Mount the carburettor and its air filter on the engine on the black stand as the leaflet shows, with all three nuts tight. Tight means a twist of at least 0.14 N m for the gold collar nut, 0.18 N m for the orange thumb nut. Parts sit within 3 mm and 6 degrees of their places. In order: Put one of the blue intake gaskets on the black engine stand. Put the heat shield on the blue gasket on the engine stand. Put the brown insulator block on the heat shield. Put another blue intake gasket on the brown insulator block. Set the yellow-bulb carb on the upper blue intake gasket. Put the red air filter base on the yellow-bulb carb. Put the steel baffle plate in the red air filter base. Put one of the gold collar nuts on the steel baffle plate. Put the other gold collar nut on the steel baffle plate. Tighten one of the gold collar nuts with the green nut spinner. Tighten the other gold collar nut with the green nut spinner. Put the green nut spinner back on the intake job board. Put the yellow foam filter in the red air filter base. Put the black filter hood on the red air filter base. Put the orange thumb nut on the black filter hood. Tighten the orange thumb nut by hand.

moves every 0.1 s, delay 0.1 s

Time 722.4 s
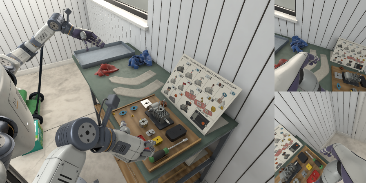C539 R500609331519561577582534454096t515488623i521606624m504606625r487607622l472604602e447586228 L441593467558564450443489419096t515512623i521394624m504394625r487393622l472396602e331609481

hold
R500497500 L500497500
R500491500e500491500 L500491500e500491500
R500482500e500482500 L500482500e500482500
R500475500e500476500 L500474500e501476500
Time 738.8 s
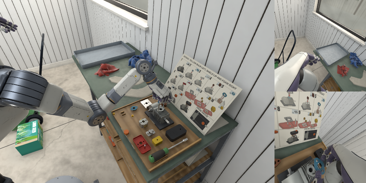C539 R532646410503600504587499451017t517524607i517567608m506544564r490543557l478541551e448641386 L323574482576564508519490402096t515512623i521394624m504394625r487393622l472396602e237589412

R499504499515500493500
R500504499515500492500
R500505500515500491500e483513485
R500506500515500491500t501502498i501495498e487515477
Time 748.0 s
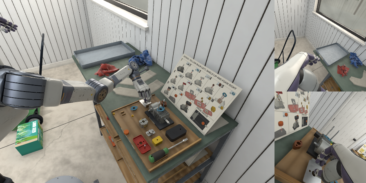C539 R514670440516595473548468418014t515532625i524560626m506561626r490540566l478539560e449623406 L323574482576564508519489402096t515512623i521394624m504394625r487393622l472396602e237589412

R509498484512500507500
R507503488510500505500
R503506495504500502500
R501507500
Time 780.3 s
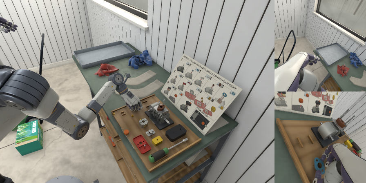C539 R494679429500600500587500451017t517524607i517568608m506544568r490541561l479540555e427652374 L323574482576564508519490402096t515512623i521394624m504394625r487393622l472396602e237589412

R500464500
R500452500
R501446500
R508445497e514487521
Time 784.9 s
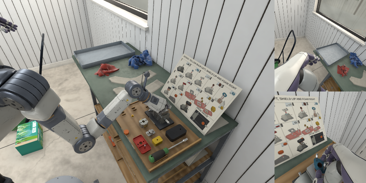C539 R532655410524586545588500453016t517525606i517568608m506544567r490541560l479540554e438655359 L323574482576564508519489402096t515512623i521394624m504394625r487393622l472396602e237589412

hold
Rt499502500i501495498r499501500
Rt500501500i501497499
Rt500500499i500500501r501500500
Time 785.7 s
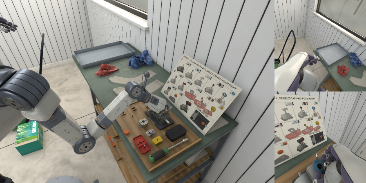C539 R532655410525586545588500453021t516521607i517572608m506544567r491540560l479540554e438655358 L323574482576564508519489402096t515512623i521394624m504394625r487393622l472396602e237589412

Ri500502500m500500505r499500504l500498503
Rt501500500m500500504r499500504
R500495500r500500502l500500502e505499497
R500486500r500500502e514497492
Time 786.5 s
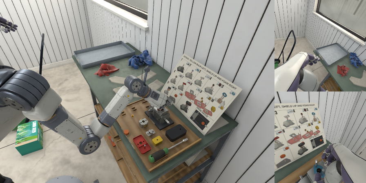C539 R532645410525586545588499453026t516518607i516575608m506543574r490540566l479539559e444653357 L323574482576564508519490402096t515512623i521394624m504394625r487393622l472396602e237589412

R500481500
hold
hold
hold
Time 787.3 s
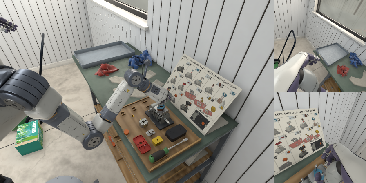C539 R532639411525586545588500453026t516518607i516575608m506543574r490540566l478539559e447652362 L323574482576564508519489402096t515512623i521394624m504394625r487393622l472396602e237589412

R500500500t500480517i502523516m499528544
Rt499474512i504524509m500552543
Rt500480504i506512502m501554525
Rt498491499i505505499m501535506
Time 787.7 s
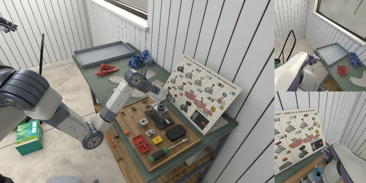C539 R532639410525586545588500453072t517498624i518600625m505570619r490540566l478539559e447652362 L323574482576564508519490402096t515512623i521394624m504394625r487393622l472396602e237589412

Rt498497499m501515500
hold
Rm500502500
Rt500499500m500501500
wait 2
R491499496497494499500t500506502i500492502m500494500
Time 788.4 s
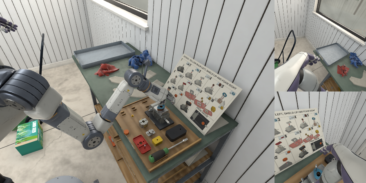C539 R532639411525586545588500453096t515487623i523605624m506606625r490540566l478539559e447652362 L323574482576564508519489402096t515512623i521394624m504394625r487393622l472396602e237589412

R480498491493487498500t500514502i500484502m500488500
R467497484488480496500t500513501i500485501m500488500
R459498481485475495500t500510500i500490500m500488500
R457504480483471494500i500491500m500488500e491505446
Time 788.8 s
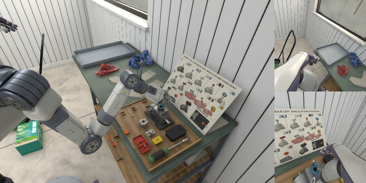C539 R525638407521589541594494467080t515498625i523591626m506595625r490540566l478539559e445653355 L323574482576564508519489402096t515512623i521394624m504394625r487393622l472396602e237589412

R461512482482470494500i500497500m500490500e491502442
R472526487482470494500t500502498i500498499m500495500e491498441
R481539493482470495500t500508500i500498500m500497500
R490547497483472495500t500508500i500495499m500495499r500500499
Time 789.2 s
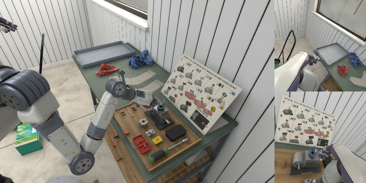C539 R511641400516595528599483502065t515504625i523584626m506583625r490540566l478539559e441655333 L323574482576564508519489402096t515512623i521394624m504394625r487393622l472396602e237589412

R496547500486476496500t500503500i500498500m500499500r500499500
R500539501490482497500t500504500i500497500m500498500r500499500
R500527501493487498500t500501499i500501500m500502500r500500501
R500515500496493498500t500501500
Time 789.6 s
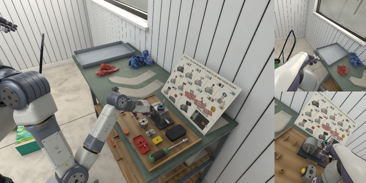C539 R508660399514598511589482543054t515511625i523581625m506580625r490540566l478539559e440651318 L323574482576564508519489402096t515512623i521394624m504394625r487393622l472396602e237589412

R500508500498496499500
hold
hold
hold
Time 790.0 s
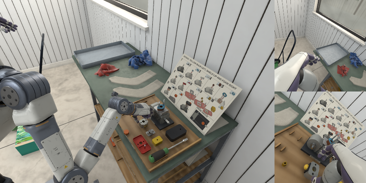C539 R508665399515598508585483550055t515512625i523581625m506582625r490540567l478539559e441650315 L323574482576564508519489402096t515512623i521394624m504394625r487393622l472396602e237589412

R501507500
R501513500
R500516500
R500514500
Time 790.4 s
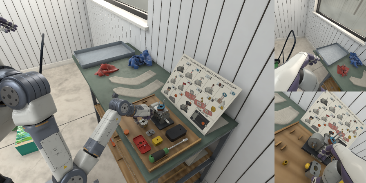C539 R508668399515598509585483550055t515512625i523581625m506582625r490540567l478539559e440651315 L323574482576564508519490402096t515512623i521394624m504394625r487393622l472396602e237589412

R500513500
R500511500
R500507500
hold
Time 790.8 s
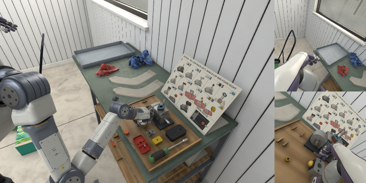C539 R508673399515598508585483550055t515512625i523581625m506582625r490540567l478539559e437651314 L323574482576564508519490402096t515512623i521394624m504394625r487393622l472396602e237589412

R500500500
Rt500505500i500495500m500495500
hold
Ri500495500m500495500
Rt500504500i500496500m500495500
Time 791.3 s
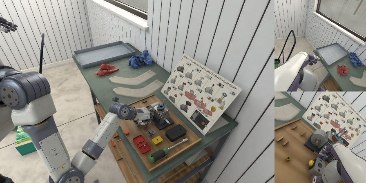C539 R508673399515598509585483550047t515515625i523578625m506578625r490540567l478539559e437651314 L323574482576564508519490402096t515512623i521394624m504394625r487393622l472396602e237589412

Rt500504500i500496500m500495500
Rt500504500i500499500m501500500
Rt500507499i500498500m500498499r500500499
Rt501515497i500494499m500494498r500500497l501501498
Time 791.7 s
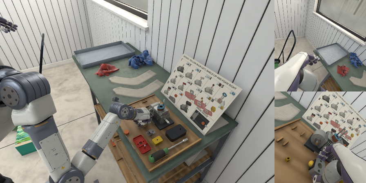C539 R508673399515598509585483550042t515518625i523575625m506575625r490540567l478539559e437651314 L323574482576564508519490402096t515512623i521394624m504394625r487393622l472396602e237589412

Rt502521495i499490498m499489497
Ri499489498r500500497l501501497
Rt501521495i499488498m499488497r500500497
Rm500488497r500500497l500500498
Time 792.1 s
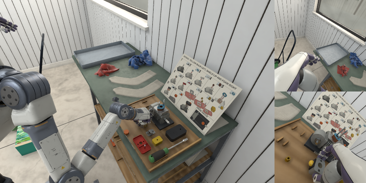C539 R508673399515598509585483550039t516520624i523575625m506575625r490540564l479540557e437651314 L323574482576564508519489402096t515512623i521394624m504394625r487393622l472396602e237589412

Rr500500497l500500498
Rr500500497l500500498
R500496500
R500488500r500501497l500501498
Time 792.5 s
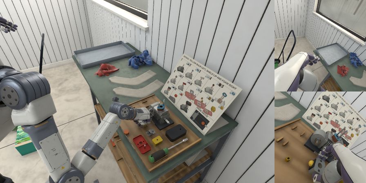C539 R508673399515598509585483550039t515520624i524574625m506574625r490540560l479540554e437651314 L323574482576564508519490402096t515512623i521394624m504394625r487393622l472396602e237589412

R500475500
R500461500e518495503
R501450500r500501499l500501499e526494506
R502443500e532493511
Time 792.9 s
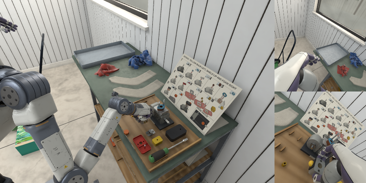C539 R508665399515598509585482550039t515520624i524574625m506574625r490541557l478541552e440650315 L323574482576564508519489402096t515512623i521394624m504394625r487393622l472396602e237589412

R507442503e538492518
R516444508r499501499l500500499e545488525
R528452513e548484530
R539462518e547481531
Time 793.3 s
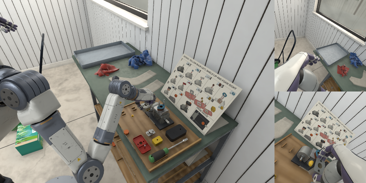C539 R511642400515598509585482550039t515520624i524574625m506574625r490542556l478542551e455647321 L323574482576564508519490402096t515512623i521394624m504394625r487393622l472396602e237589412

R545473521e542479529
R547483522e534480525
R536496517e520487516
R520508510e505497505
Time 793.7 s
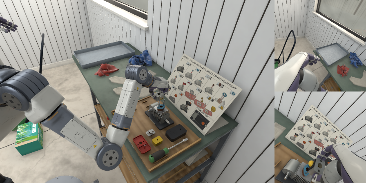C539 R527631407515599508585483550039t515520624i524574625m506574625r490542556l478542551e471639333 L323574482576564508519490402096t515512623i521394624m504394625r487393622l472396602e237589412

R505515503
R500512500
R500506500
R500503500
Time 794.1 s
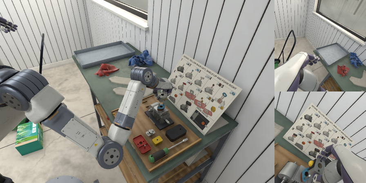C539 R532634410515598509585483550039t515520624i524574625m506574625r490542556l478542551e472639334 L323574482576564508519490402096t515512623i521394624m504394625r487393622l472396602e237589412

hold
hold
hold
R500502500501500501500
R501504501501500502500
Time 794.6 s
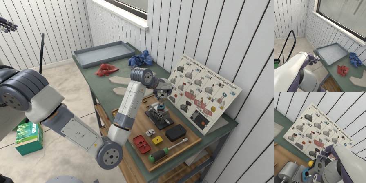C539 R532635410515598509585483550039t515520624i524574625m506574625r490542556l478542551e472639334 L323574482576564508519490402096t515512623i521394624m504394625r487393622l472396602e237589412

R501505501501500502500
R500504501
R500504500
R500503500
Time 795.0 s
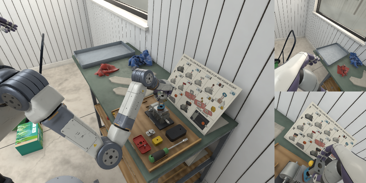C539 R532637410513599510585484550039t515520624i524574625m506574625r490542556l478542551e471639334 L323574482576564508519489402096t515512623i521394624m504394625r487393622l472396602e237589412

R500502500t502522495r500501500
hold
hold
hold
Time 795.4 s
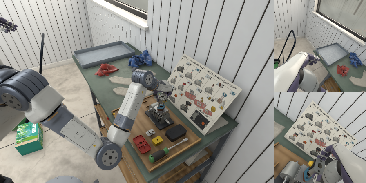C539 R532638410513599510585484550039t515520625i524574625m506574625r490543556l478542551e470640334 L323574482576564508519490402096t515512623i521394624m504394625r487393622l472396602e237589412

R500506500
R500513500
R500519500
R500518500
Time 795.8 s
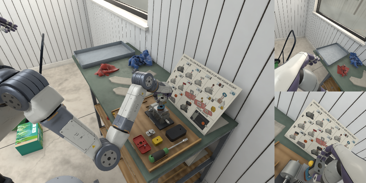C539 R532640410513599510585484550039t515520625i524574625m506574625r490543556l478542551e469641333 L323574482576564508519490402096t515512623i521394624m504394625r487393622l472396602e237589412

R500517500
R500515500t502517496i499492498m500492498
R500511500t501506499i500497499m500497499
Rt500499500i500501500m500501500
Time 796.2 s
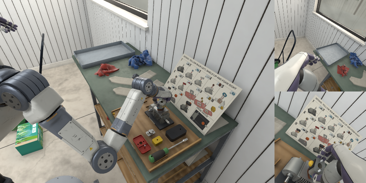C539 R532647410513599510585484550039t515519625i524574625m507574625r490543556l478542551e466643332 L323574482576564508519490402096t515512623i521394624m504394625r487393622l472396602e237589412

Rt500497500i500503500m500503500
Rt500496500i500505500m500505500
Rt500494500i500507500m500507500r500498503l501498504
Rt499496500i500504500m500504500r500498506l500499503
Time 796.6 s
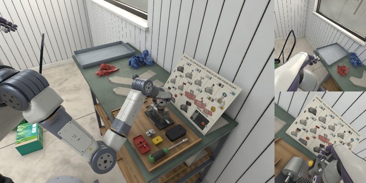C539 R532648410513599510585484550048t516515625i524578625m507578625r490543556l478542551e466643332 L323574482576564508519490402096t515512623i521394624m504394625r487393622l472396602e237589412

Rr500498506l501498506
Rr500500502l500500503
Rr500500502l500500503
Rt500501500r500499503l500500502
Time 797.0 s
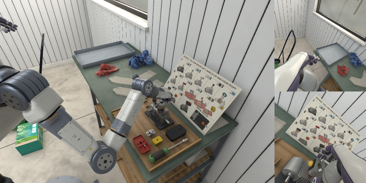C539 R532648410513599510585484550054t515512625i524581625m507581625r490541562l478540556e466643332 L323574482576564508519489402096t515512623i521394624m504394625r487393622l472396602e237589412

hold
Rr500500502l501500501
Rr500501501l501500501
R500493500
R500481500r500500501
